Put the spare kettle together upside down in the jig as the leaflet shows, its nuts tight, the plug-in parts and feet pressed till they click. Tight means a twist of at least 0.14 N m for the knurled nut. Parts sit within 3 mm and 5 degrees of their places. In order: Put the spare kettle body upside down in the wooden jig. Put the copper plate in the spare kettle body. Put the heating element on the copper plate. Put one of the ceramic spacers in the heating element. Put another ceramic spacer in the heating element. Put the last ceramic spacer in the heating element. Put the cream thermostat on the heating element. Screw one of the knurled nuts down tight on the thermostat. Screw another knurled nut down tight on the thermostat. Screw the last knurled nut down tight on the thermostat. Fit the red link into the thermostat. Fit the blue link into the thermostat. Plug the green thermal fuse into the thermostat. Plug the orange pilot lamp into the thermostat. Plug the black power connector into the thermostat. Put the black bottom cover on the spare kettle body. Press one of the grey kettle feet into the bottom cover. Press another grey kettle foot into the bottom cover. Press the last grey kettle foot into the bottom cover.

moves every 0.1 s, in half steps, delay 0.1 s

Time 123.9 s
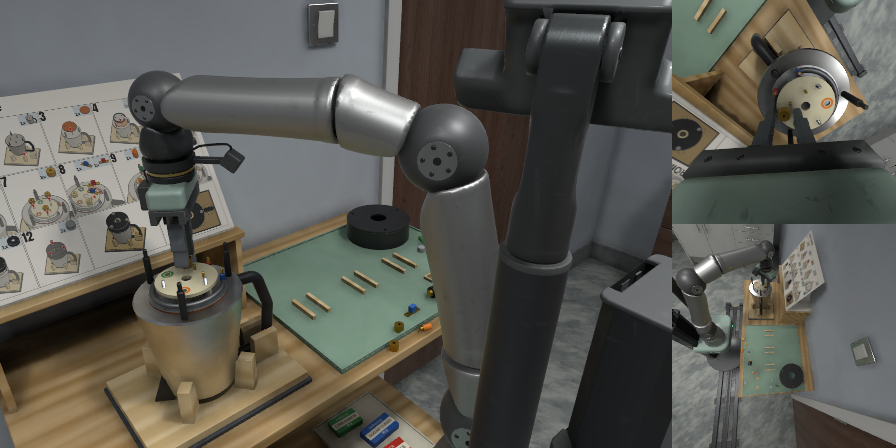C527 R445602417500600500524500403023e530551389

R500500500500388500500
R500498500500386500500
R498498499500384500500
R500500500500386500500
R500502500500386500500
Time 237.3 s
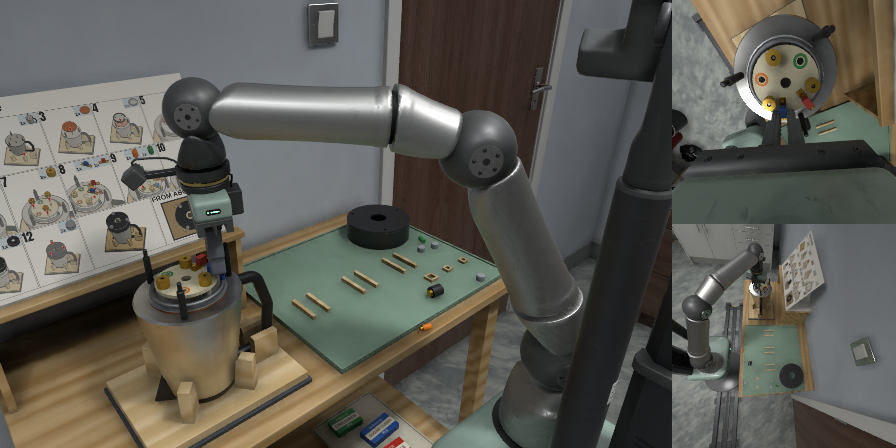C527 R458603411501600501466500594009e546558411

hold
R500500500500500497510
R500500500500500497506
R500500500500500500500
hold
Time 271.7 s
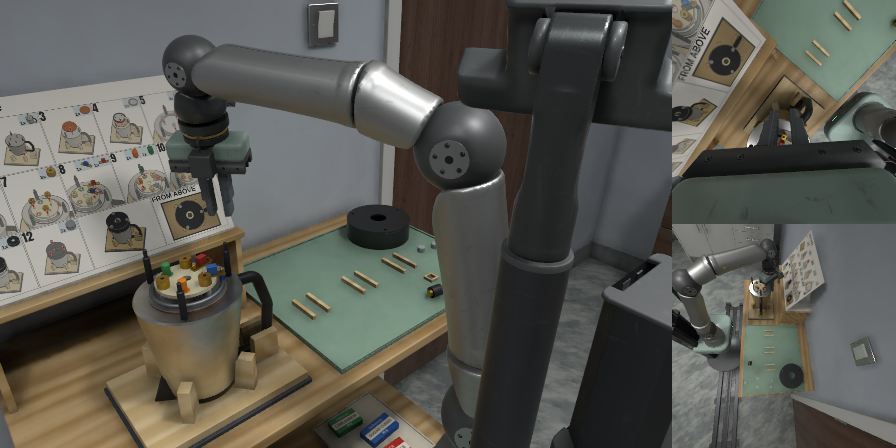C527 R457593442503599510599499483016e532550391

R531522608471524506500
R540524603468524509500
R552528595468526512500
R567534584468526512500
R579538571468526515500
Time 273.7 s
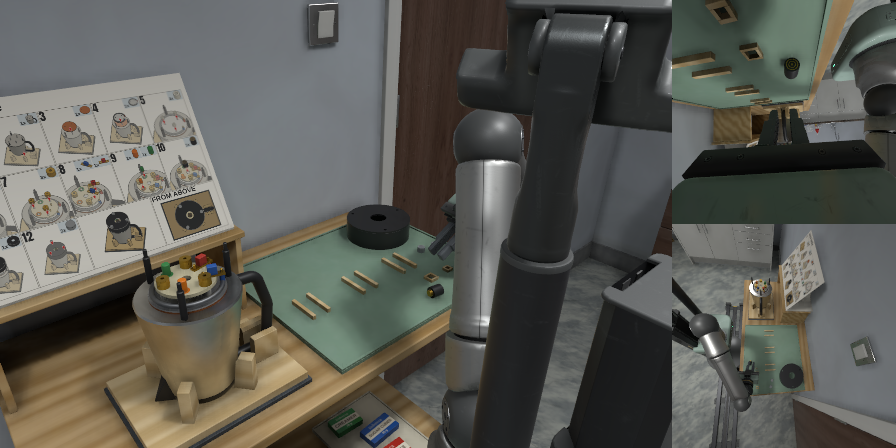C527 R554638474427553455552500415016e557564431

R528542498496504505500
R507526498499500502500
R500512500
hold
hold
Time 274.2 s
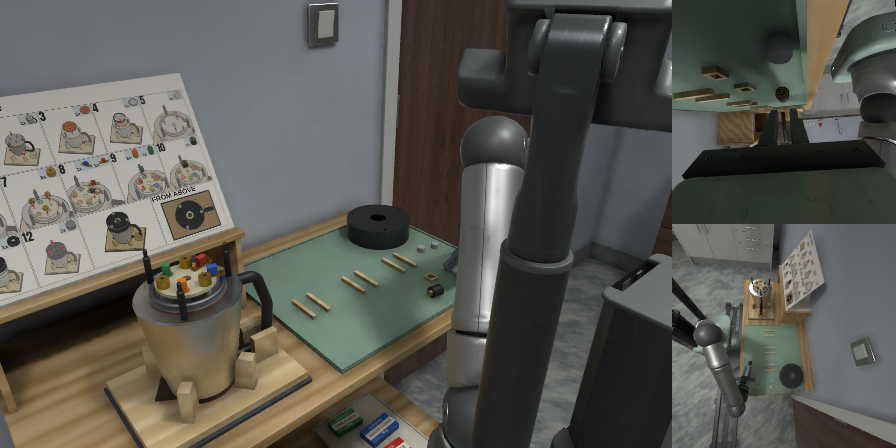C527 R558644474425550456551500414016e560567436

R493506496500500500518
R485512493
R479516490
R478518489
R481522491
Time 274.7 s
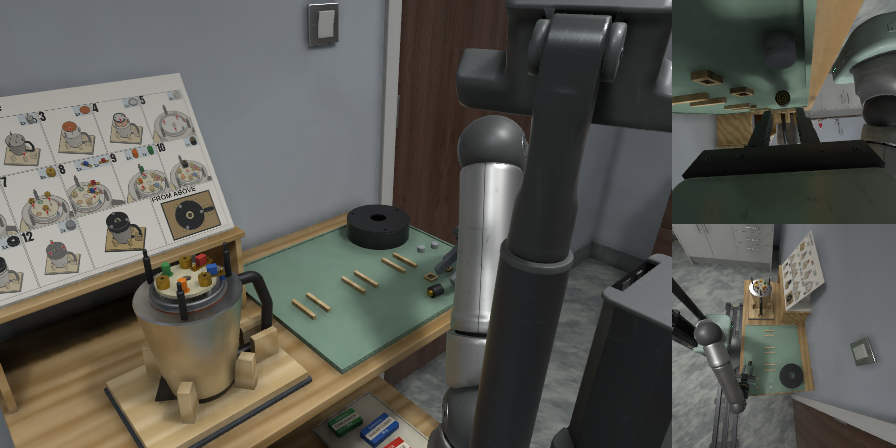C527 R554647472425550456551500414034e558566435

R484524491
R491524495
R497522497
hold
R500504500
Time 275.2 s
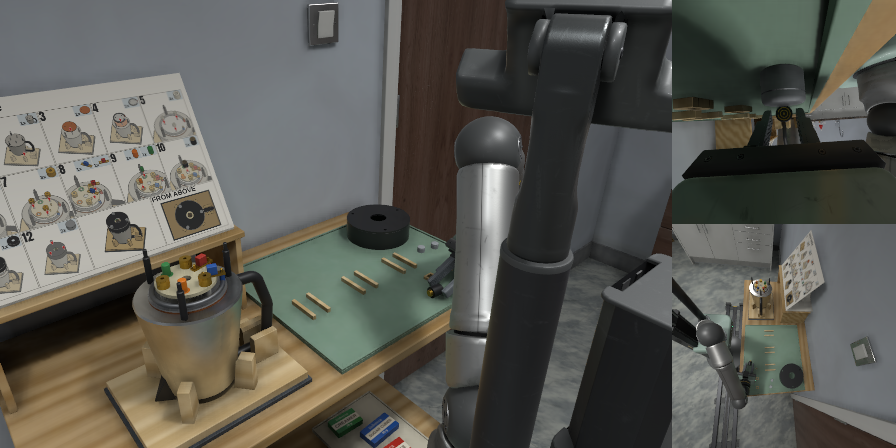C527 R552653470425550456551500414034e558567437

hold
hold
R500500500500498500466
hold
hold
hold
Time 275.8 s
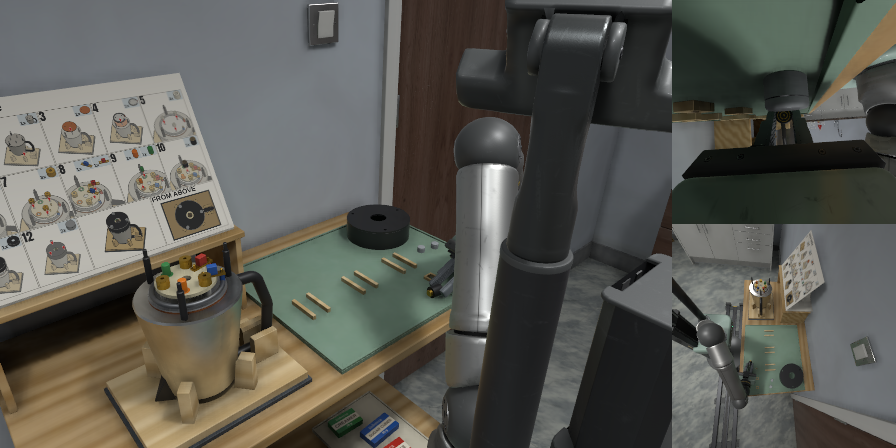C527 R552653471426550455552500414022e558567437

R500496500
R500484500
R497466500501500498500
R481440497502498494500
R463420491506494490500
R434422485513490482500
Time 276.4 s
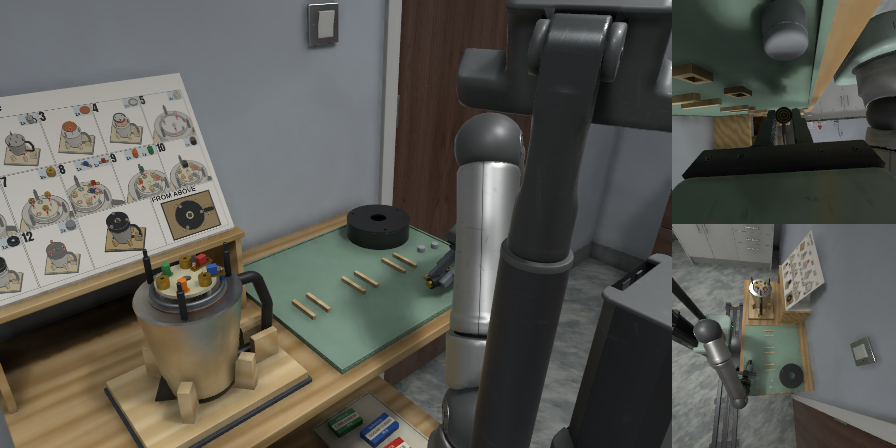C527 R549643470428553455552500415022e555561427

R411434481517488475500
R401438480519486472500
R401440480521486473500
R399440482522486474500
R398440480522486474500
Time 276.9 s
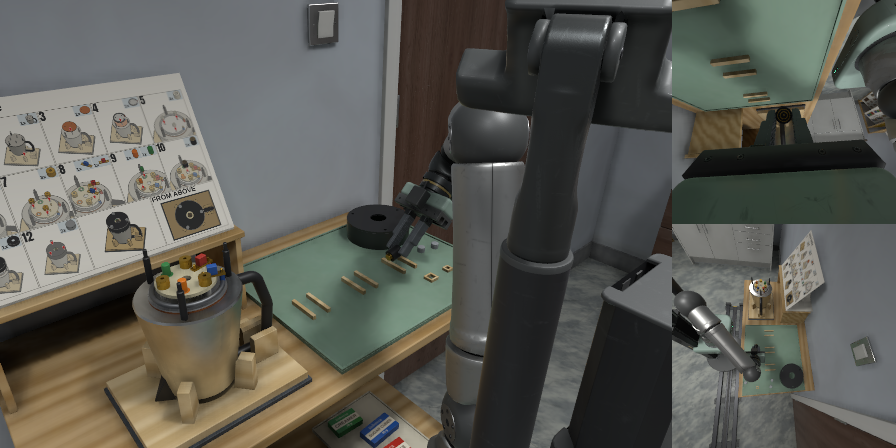C527 R524625465449576459563500422022e547551401

R399440479522486474500
R399440479522486477500
R401440480524486478500
R401440480525486477500
R399440479525486477500
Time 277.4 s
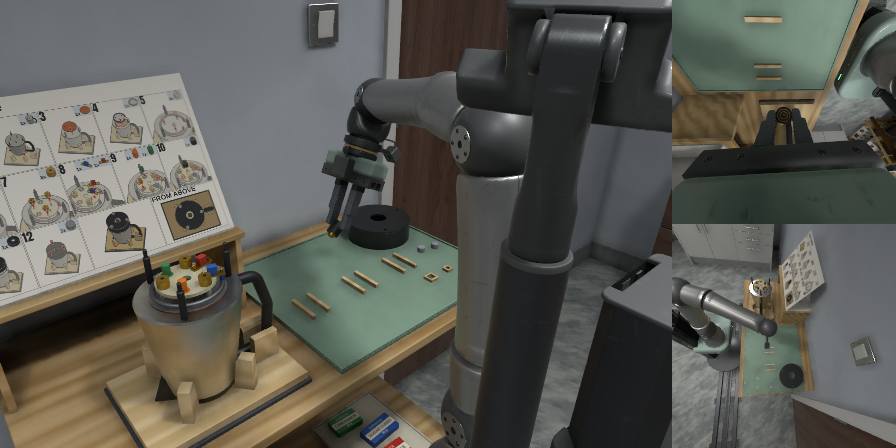C527 R496608459475593473573500432022e545549391

R398442475527486478500
R400446466530484478500
R404452452531484477500
R413462435532484478500
R422470422534482479500
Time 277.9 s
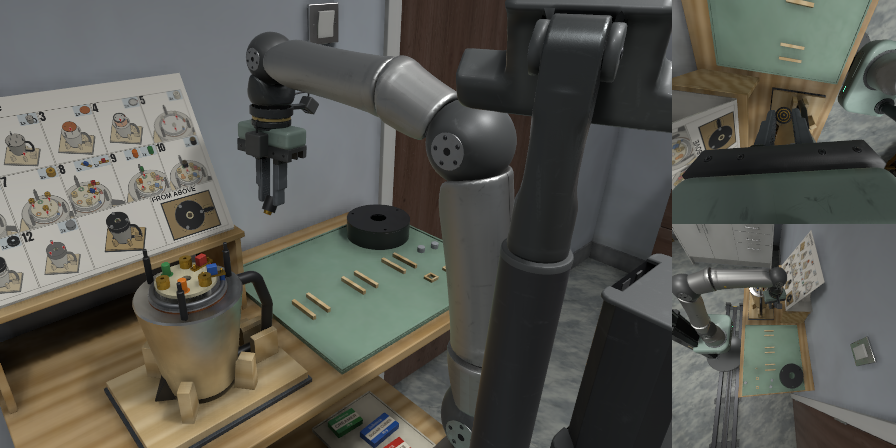C527 R468593449500600499582500443022e536550392

R434480408534482479500
R443490398533482481500
R451496392533482483500
R457502394533484483500
R462518406529486485500
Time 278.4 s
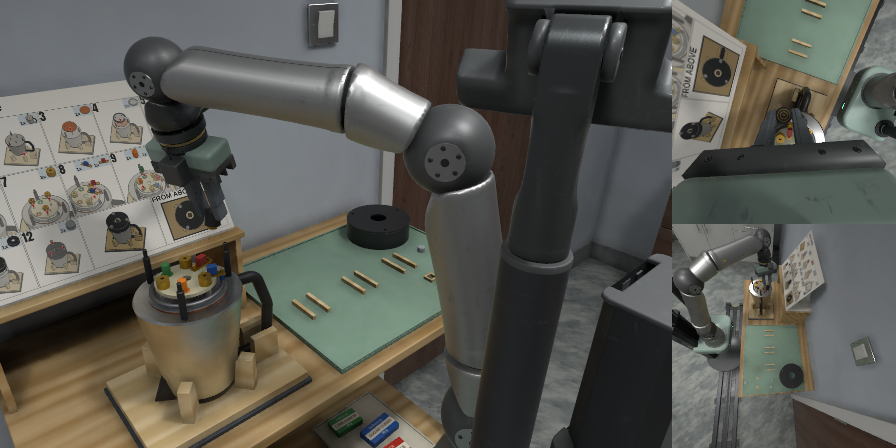C527 R450589419516592536591500459022e529551386

R470534424522488490500
R484538457512494495500
R495534485504498498500
R498522499
hold
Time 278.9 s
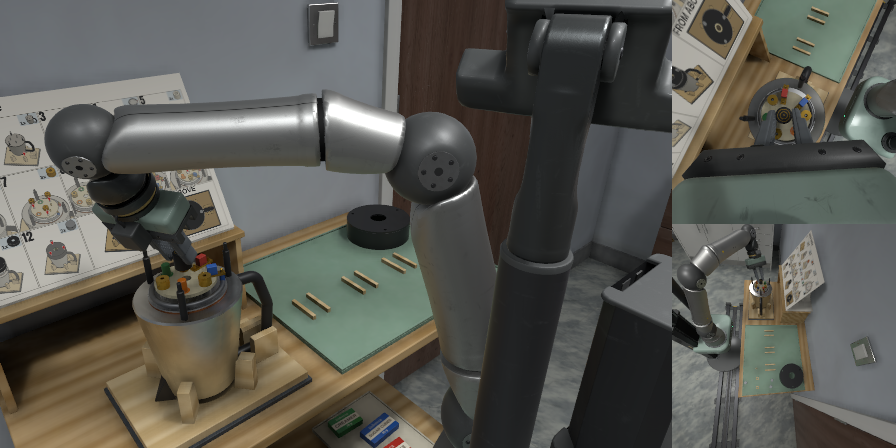C527 R446597408518586547593499464022e526551384

hold
hold
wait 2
R503502500500500503500
R503506500
R503506500
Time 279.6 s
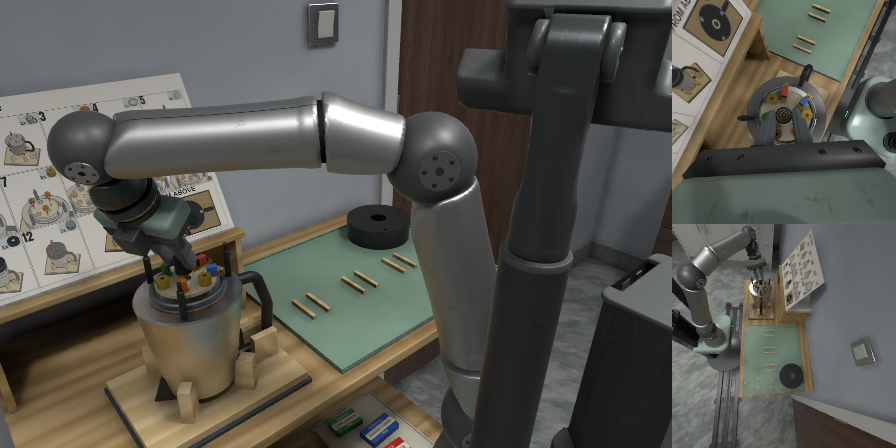C527 R446598408517587547593501464022e527551384

R500506500
R500506500
R500506500
R500506500
R500506500
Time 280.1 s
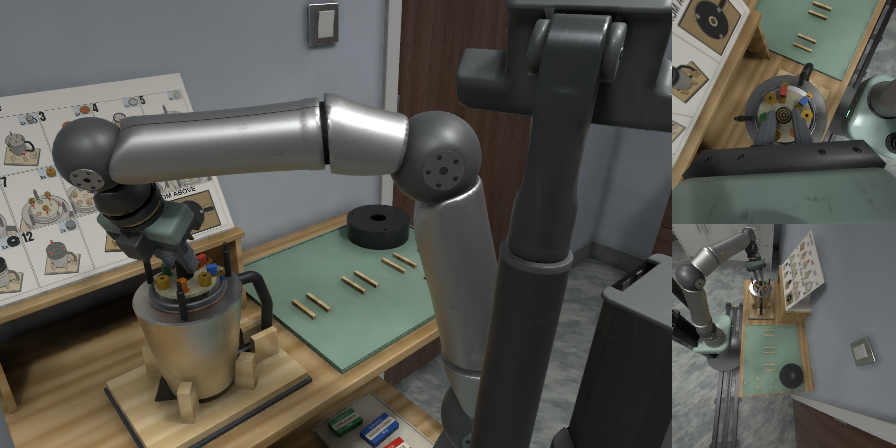C527 R447600408517587547593501465022e527551384

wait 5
R501500498
hold
hold
R501504498
R501510498
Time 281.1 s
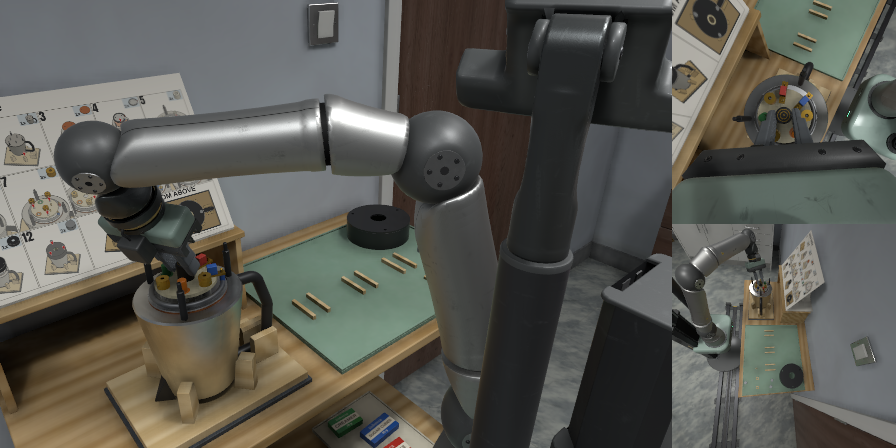C527 R447600408517587547594501465022e527551384

R501514498
R500516500
R500518500
R501516498
R501510498
R501506498
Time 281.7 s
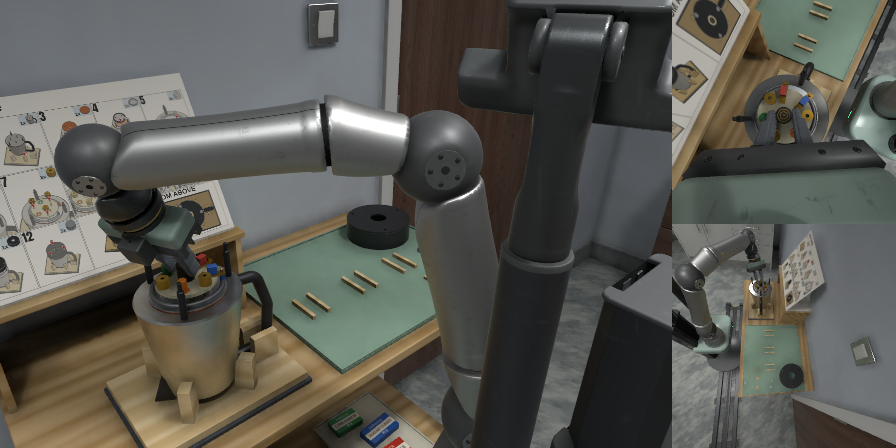C527 R447601408517586548594501465022e527551384

R501500498
R501496498
hold
hold
R500496500
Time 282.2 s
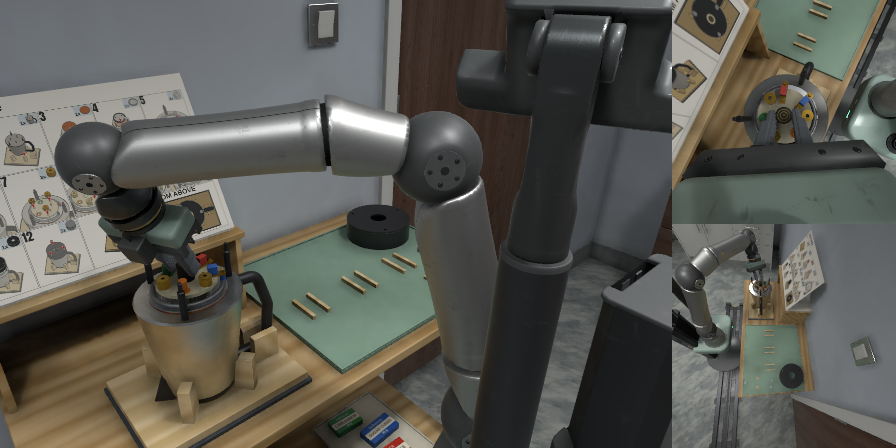C527 R447600408517587547594501465022e527551384

R500496500500500500510
R500496500500500500506
hold
hold
R500496497
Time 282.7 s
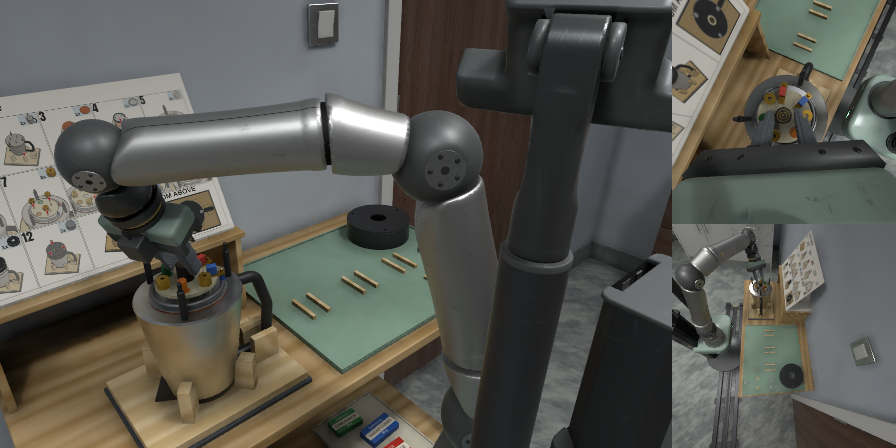C527 R447600408517587547594501465028e527551384

R500482494
R501466496499498502500
R509448511496494502500
R524450537494490500500
R541482572492486503500
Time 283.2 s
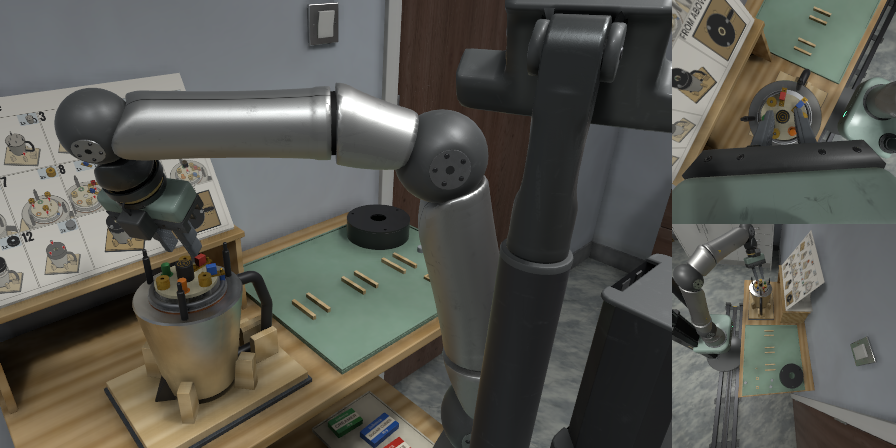C527 R449590411514588545595501469028e530550383

R555510598489482504500
R560520605487482502500
R557520605487482502500
R557520605490482502500
R559522604490482502500
